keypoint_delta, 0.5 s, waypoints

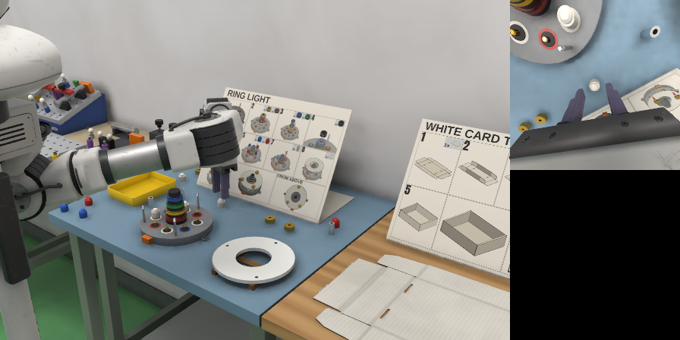R -103 622 1351, -1 100 0, -52 0 86, 39. Base. Camera 668, -1 38 92, 100 2 0

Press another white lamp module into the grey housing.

R500522500500500500500500500
